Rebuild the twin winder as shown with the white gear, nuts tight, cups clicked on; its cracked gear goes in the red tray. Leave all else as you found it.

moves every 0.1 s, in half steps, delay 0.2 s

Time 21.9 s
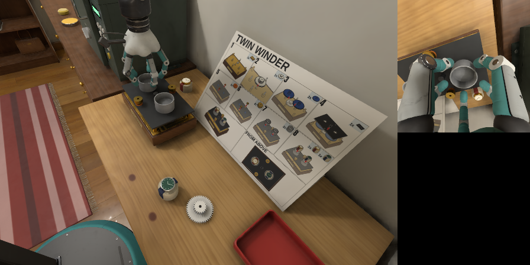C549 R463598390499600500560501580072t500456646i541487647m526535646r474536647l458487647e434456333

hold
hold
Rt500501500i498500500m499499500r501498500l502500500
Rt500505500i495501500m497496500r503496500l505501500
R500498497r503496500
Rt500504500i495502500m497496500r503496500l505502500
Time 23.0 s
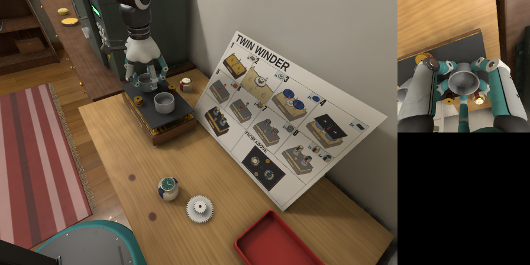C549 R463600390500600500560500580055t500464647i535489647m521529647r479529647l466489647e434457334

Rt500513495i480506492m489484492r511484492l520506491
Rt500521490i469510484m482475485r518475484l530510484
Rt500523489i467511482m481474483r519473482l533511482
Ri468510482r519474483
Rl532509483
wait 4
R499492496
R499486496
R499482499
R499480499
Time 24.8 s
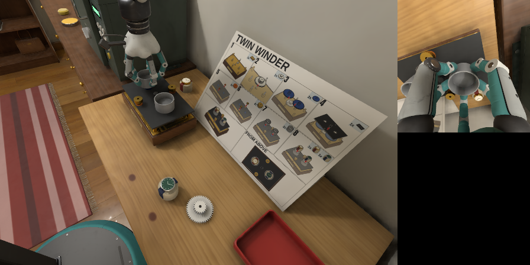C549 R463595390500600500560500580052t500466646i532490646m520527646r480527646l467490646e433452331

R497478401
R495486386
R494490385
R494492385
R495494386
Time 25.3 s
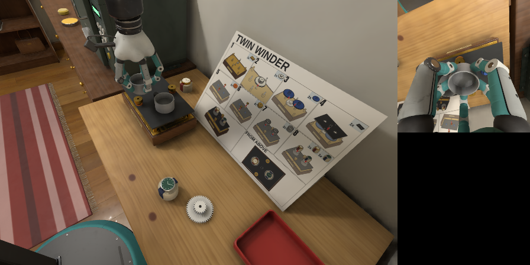C549 R462589367500600501560499580052t500466646i532490646m520527646r480527646l467490646e434439319

R495502386
R495516389
R497548409
R498578435
R498594464
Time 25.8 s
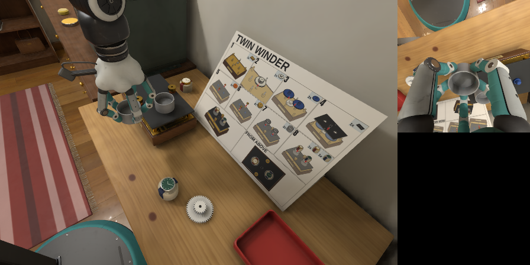C549 R461591337500600501560499580052t500466646i532490646m520527646r480527646l467490646e439435310

R498592486r518474483l532508483
R498572494
R499546496
R500520497
hold
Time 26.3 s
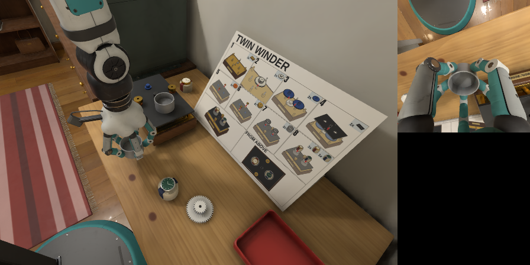C549 R461615331500600500560500580051t500466646i532490646m520527646r480527646l467489646e450451319

R499498499
hold
R499500499
R499510499
R500520497
R500524497
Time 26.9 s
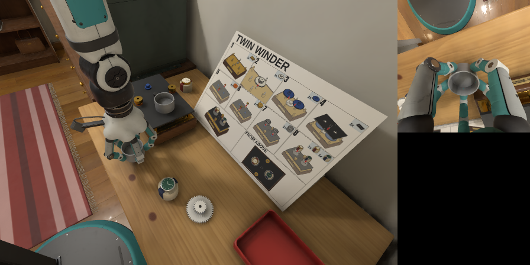C549 R461616331500600500560500580051t500466646i532490646m520527646r480527646l467489646e451453320

R499522499t500517492i475508488m486480489r514480488l525507488
R497512497t500506498i491503497m495493497r505493497l509502497
Rt500499500i500500501m500500501r500500501l500500501
Ri501500500m501500500r500501500l499500500
Rm500500499
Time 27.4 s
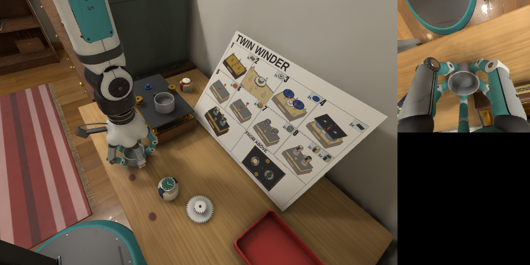C549 R461621331500600500560500580053t500465646i533490646m520528646r479528646l466489646e452457321

Rt500499500i500500499m500500499r500500499l500500499
Rt500497500i502499500m501502500r499501500l498499500
Rt500493500i507497500m504505500r496506500l493497500
Ri508497500m505506500r495507500
Ri505498500r497505500
Rr499502500l499500500
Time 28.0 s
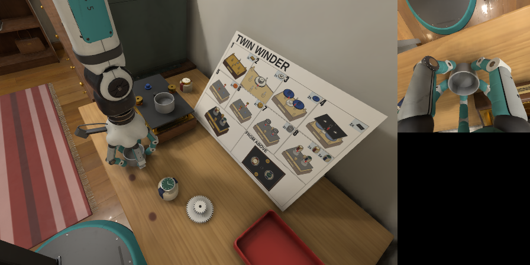C549 R461621331500600500560500580067t500458646i540487647m524533646r476533647l460487647e452457321

hold
hold
hold
R499490499
R500478497
R500464497
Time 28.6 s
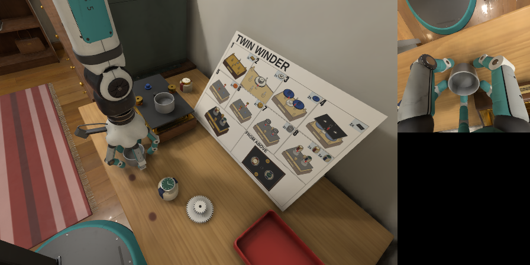C549 R461620331500600500560500580071t500456646i541486647m526536646r474535647l459487647e452457321

R499448499l499500500
R503418503
R508394512
R522392537m500500501
R535408563
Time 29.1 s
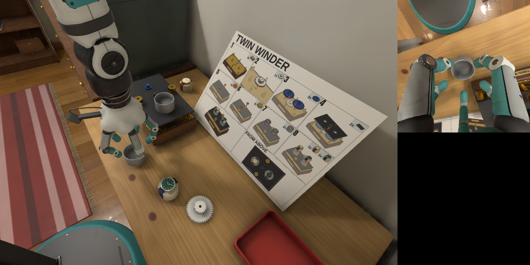C549 R462600333500600501561499580071t500456646i541486647m526536646r474535647l458487647e444441313

R550434589
R558460601
R558480601
R553492592
R535508563
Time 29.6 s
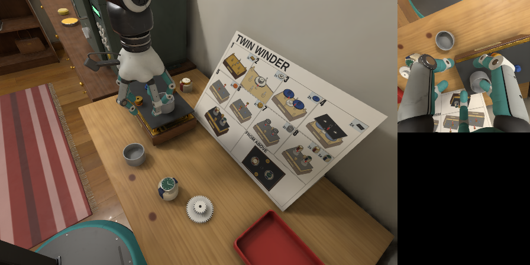C549 R475587356500600500560500580072t500456646i541486647m526536647r474535647l458487647e440438314

R518518532
R506514510
hold
hold
hold
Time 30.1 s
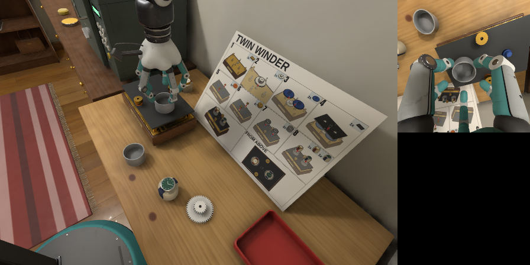C549 R480590365500600500560500580071t500456646i541486647m526536647r474535647l458487647e442444319

hold
R499510499
R499520499
R500532497
R500540497
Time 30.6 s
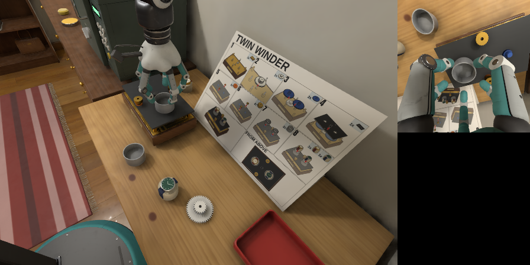C549 R480592365500600500560500580071t500456646i541486647m526536647r474535647l458487647e443446320

R500536497
R499524499
R497510497
hold
hold
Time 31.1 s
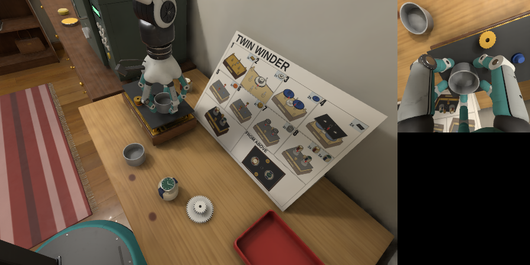C549 R480600365500600500560500580071t500456646i541486647m526536647r474535647l458487647e446451323

Rt500501500i498501500m498498500r501499500l502500500
Rt500504500i495502500m497495500r503496500l505501500
R500500497m497495500
Rt500504500i495502500m497495500r503496500l505502500
Rt500504500i495502500m496496500r503496500l505502500
Rt500504500i495501500m496496500r503496500l505502500
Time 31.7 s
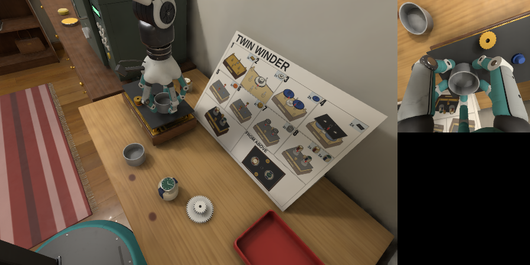C549 R480601365500600500560500580062t500461646i537488647m523531647r477532647l463488647e446452323

Rt500504501i495501500m498498500r503496500l505502500
Rt500504501i499500500m500500499r499500500l501500500
Rt500503499i494502498m495493497r504495498l507502498
Rt500512495i481506492m487482492r512484492l519506492
Rt500520490i470510484m481474484r519474485l530510484
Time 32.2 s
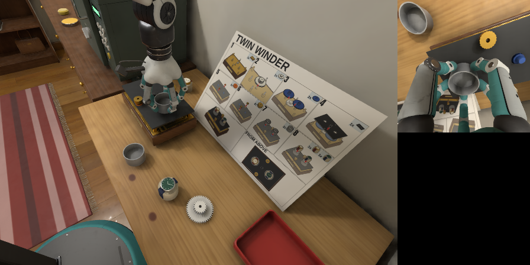C549 R480601365500600500560500580056t500465647i534489647m521529647r479530647l466489647e446451323

Rt500523489i468511482m479472482r520473483l533511482
Rt500522489r519473483l532511482
hold
hold
Ri469510483
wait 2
R499488499
R499478499
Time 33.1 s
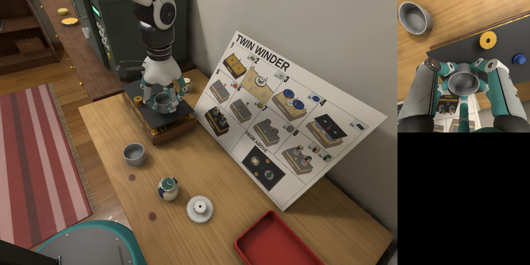C549 R480601365500600500560500580052t500467646i532490646m520527646r480528646l467489646e446452323

R500474497
R500472494
R508462482
R519456467
R537466443
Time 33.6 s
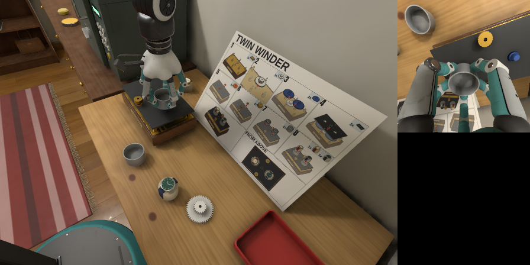C549 R481593363500600500560500580052t500467646i532490646m520527646r480528646l467489646e444447320

R551478422l531512483
R559494410
R561510409
R558528411
R555544414
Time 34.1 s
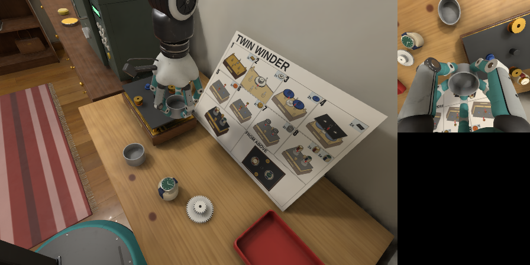C549 R494591345500600501560500580052t500467646i532490646m520527646r480528646l467489646e451443308

R551556419
R550564426
R542568436
R534566445
R521554463
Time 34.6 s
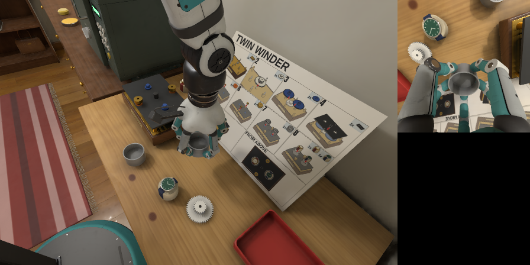C549 R508606325499600501560500580052t500467646i532490646m520527646r480528646l467489646e466454301

R510538481i469511483m479474483r518472483
R502520493
hold
hold
hold
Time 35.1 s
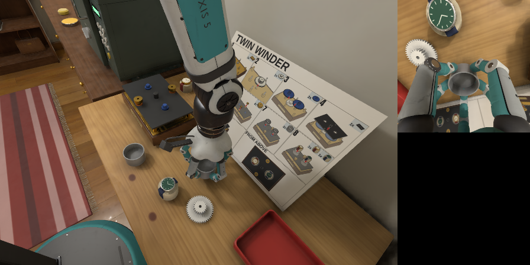C549 R511616320500600500560500580052t500467646i532490646m520528646r480528646l467489646e471461300

R499508499
R499518499
R499524499
R499520499t500516493i476508488m484479488r514478488l524510488
R499512499t500506498i491503497m494492497r505492497l509504497
Rt500499500i500500501m500500501r500500501l500500501
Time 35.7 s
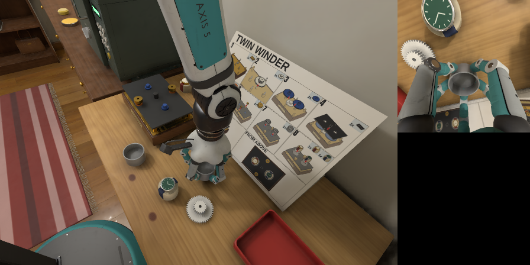C549 R511620320500600500560500580052t500467646i532490646m520528646r480528646l467489646e472465300

Ri501500500m500501500r500501500l499500500
hold
Rt500500499i500500499m500500499r500500499l500500499
Rt500498499i502499499m501502499r499502499l498499499
Rt500493500i508497500m505506500r496505500l494498500
Rt500492501i508497500m505507500r496506500l493498500
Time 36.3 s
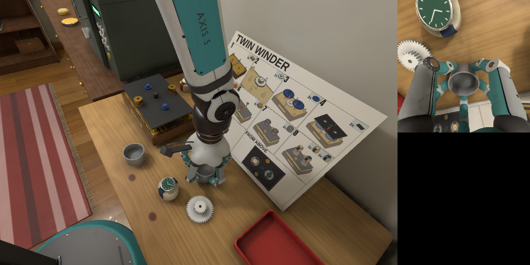C549 R511621320500600500560500580059t500463645i535489646m521530646r478531646l464488646e472466301

Rt500495501i505498500m504504500r497504500l496499500
Ri502499500m501501500r499501500
hold
hold
R499488499
R499478499
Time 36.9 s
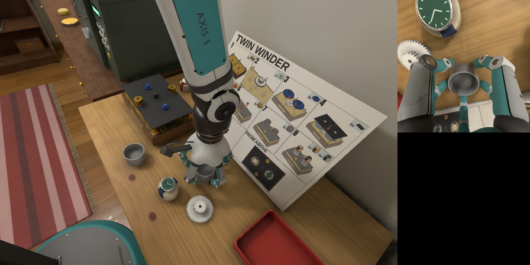C549 R511621320500600500560500580071t500457646i541487646m525535647r475535646l459487646e472466301

R500464497
R496450498500508500500t500501500i499500500m499499500r501499500l501500500
R487432509500540500500t500505500i496501500m497496500r503496500l504501500
R476420521500576500500t500508500i492503500m495493500r505493500l508502500
R460432536500590500500t500510500i490503500m494491500r506492500l510503500
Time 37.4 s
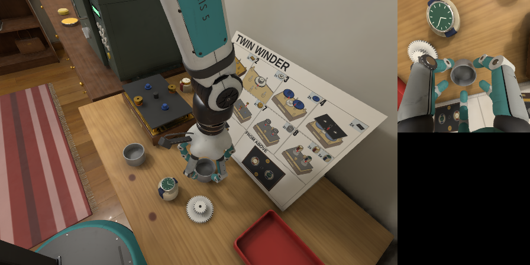C549 R510610321500600500570500571067t500458646i540487646m524534647r476534646l460487646e468456299

R448452547501588501500t500511500i489504500m494491500r506491500l511504500
R443468553500586503500t500503499i496501499m497496498r503496499l504502499
R440476556500586503500t500510496i486505494m491487494r509487494l514505494
R437482556500586500500t500502500i499501500m499498500r501499500l501500500
R436482557500586500500t500501500i498501500m499499500r501498500l502501500
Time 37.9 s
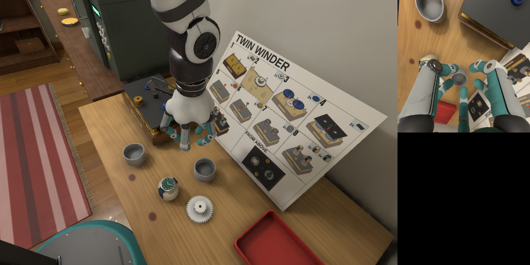C549 R495597335500600500600500490034t500473644i524492644m515520644r486520644l476492644e456446305

R436482557501586501500t500495502i506498503m503505503r497505503l494498503
R437484556501586501500t500498501i502499501m501502501r499502501l498499501
R437484556500586500500t500508498i489503496m493491496r506491496l511503496
R439484557501586499500t500518492i477507488m486480488r514480488l523507488
R439484557503586500500t500498501i503499501m502502501r498502501l497499501
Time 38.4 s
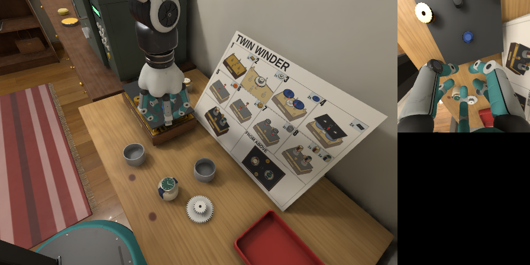C549 R478593351500600499562499422029t500476645i521493644m513517644r487518644l479493644e445442313

R437486556501586501500t500492504i510497505m507509505r494509505l490497505
R437490556501586501500
R437496556501584501500t500497501
R451506544500570500500
R469518525500550500500
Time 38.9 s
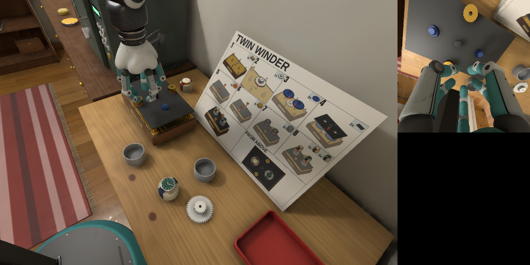C549 R463591365500600500496500400039t500472647i526492646m516522646r484522646l474491646e435441321

R487518509501528501500
R496506501
hold
R499498496501500499500
R500498497
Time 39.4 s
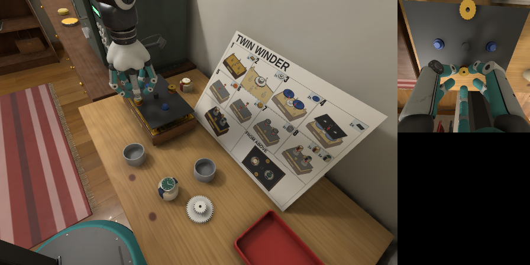C549 R459594369500600500472500404040t500472646i526491646m516522646r484522646l474491646e433443324

hold
hold
hold
R499510499
R500524500
R500530500
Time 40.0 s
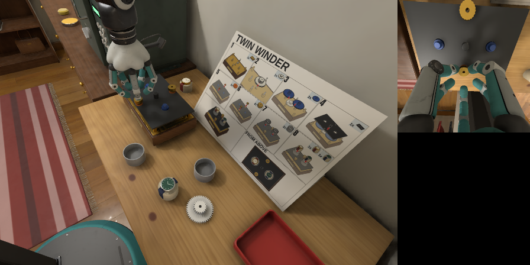C549 R459596369500600500472500404040t500472646i526491646m516522646r484522646l474491646e433444324

R500528497
R500522497500500500500
R500514497
R499506499
hold
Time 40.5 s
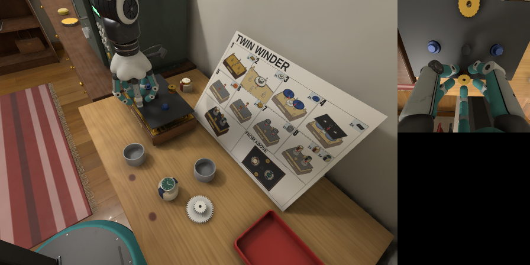C549 R459602370500600500472500404040t500472646i526491646m516522646r484522646l474491646e435449328

hold
Rt500501500i499500500m499499500r501499500l501500500
Rt500504500i496501500m497496500r503496500l504501500
R500500497t500504500
Rt500504500i496502500m497496500r503496500l504502500
Rt500504500i496502500m497496500r503496500l505502500
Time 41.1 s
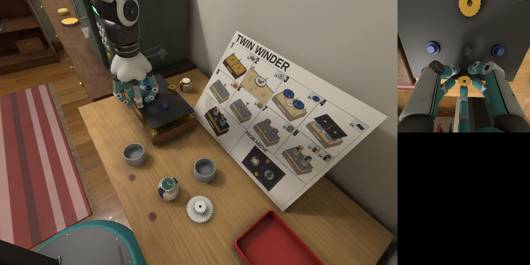C549 R459603370500600500472500404033t500475646i524492646m514520647r486520647l476492647e435450328

Rt500504500i496501500m497496500r503496500
Rt500504500i495501500m497496500r500499500l505501500
Rt500504500i495501500m499500500l505502500
Rt500504500i495502500l505502500
Rt500505500i495502499m500500499l501500499
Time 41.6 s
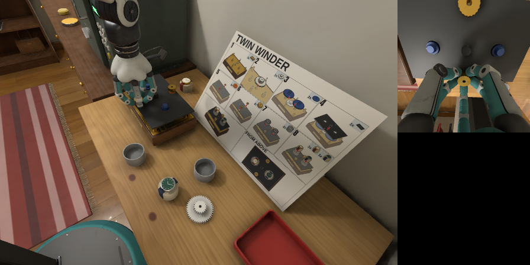C549 R459603370500600500472500404024t500482647i517494647m512517647r487518647l482495647e435450328

Rt500501500i498501499m498497499r502498499l503501499
Rt500503498i494502496m495492496r505493496l508502496
Rt500505497i491502495m493490495r507490495l511503495
Rt500505497r506492495
Rm494492495
Ri491503496
Rr505493496
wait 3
Rt500508495i487505492m492489493r508490493l514505492
R497498497500492500500t500510494i485506490m490487491r510487492l517506490
R497498497500456500500
R497496497500418500500m490486491
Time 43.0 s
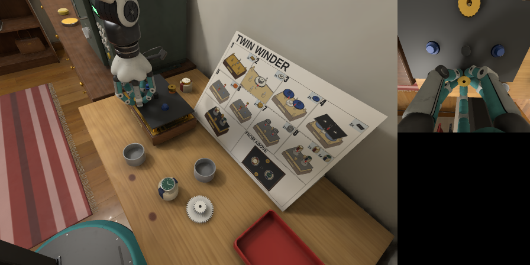C549 R459603370500600500472500404021t500483646i516495646m511515647r488516646l483495647e435450328

R497496497500400500500t500510494i484506490r510486491l518506489
R499496496500396500500t500513493i481507488m488483488r512484489l521507487
R500496497500394500500t500514492i479508486m487481486r513482487l523507485
R500496497500394500500
R500496497501394501500m487482487
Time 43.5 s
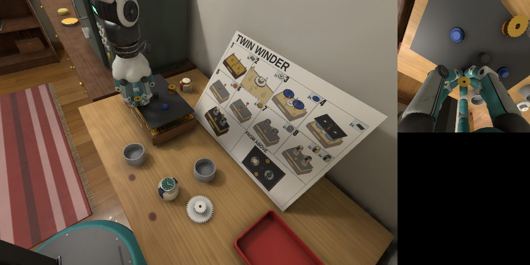C549 R459603370500600500549500413020t500484646i515494646m511515646r488516646l484495647e435450328

R500496497501394501500l523508485
R500496497501394499500
R501496499501394499500
R501496499500394500500
R501496499500396500500
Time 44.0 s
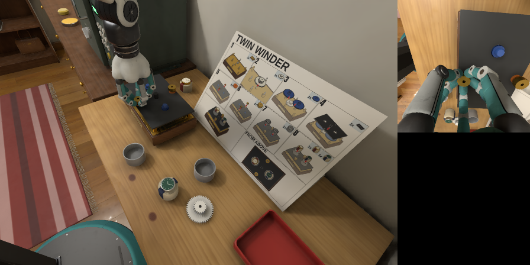C549 R459603369500600500600500493020t500484646i515494646m510515646r488515646l484495647e435450328

R501496499500396500500
R501496499501394499500
R501496501501394499500
R501496501500394500500
R501496501500394500500
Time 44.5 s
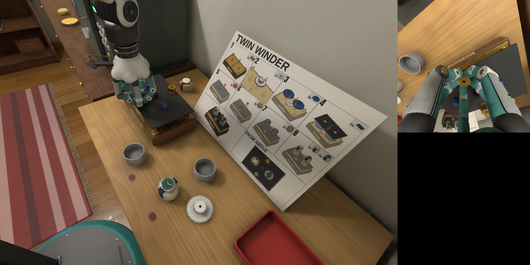C549 R459603369500600500562500579020t500484646i515494646m511515646r488515646l484495647e435450328

R501496501501394501500
R501496501503396500500
R501496501501396499500
R499496501501394499500
R499496501500394500500
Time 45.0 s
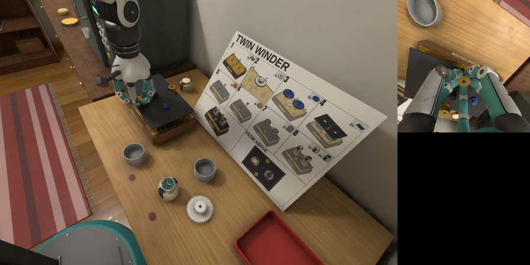C549 R459603369500600500460500592020t500483646i515494646m511514646r488515646l484495647e436450328

R499496501500394500500m487483488r514484488l523507485
R499496501501394499500
R499496501501394499500
R499496501500394500500
R497496500500394500500
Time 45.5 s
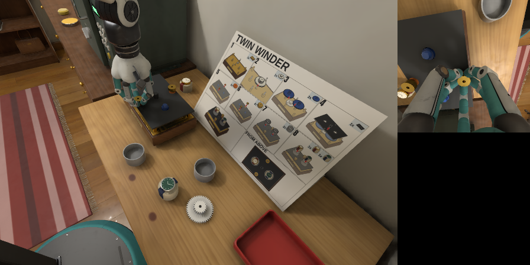C549 R459603369500600500402500518020t500483646i515494646m511514646r489515646l484495647e435449328

R497496500500396500500
R497496500500396500500i481509487m487484488r512484489l522507486
R497496500501418501500t500507496i490505494m493492495r506492495l511503494
R497496500501456501500t500499500i499500500m500499500r500499500l500499500
R497496497i500499500m500501500r500501500l499500500
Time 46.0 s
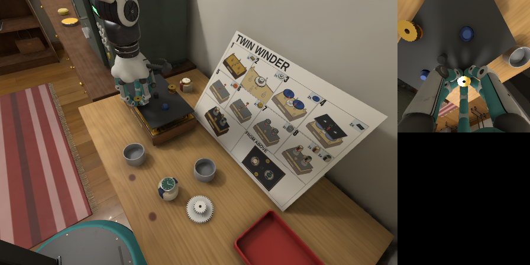C549 R459603370500600500422500437020t500483646i516494646m511515646r489516646l484495646e435450328

Rr500501500l499500500
R499498499500500500500t500500499i500500499m500500499r500501499
Rt500499499i501500499m500501499r499501499l499500499
Rt500497499i503499499m502502499r498502499l497499499
Rt500497500m502502499r498502500l497499500
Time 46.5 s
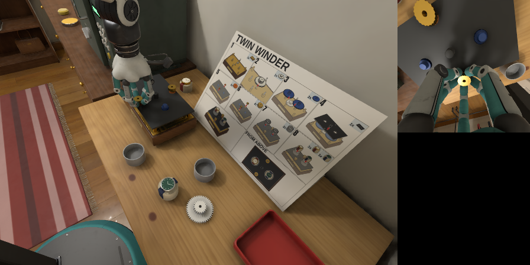C549 R459602370500600500430499428025t500481646i518493647m513517647r488518646l482494647e435450328

R497498497501528499500m501502500r499501501
R499498496501570499500t500499501i502500501l497499501
R500498497500596500500t500499501
R500496497500604500500
R499498499500606500500t500499500l499500500
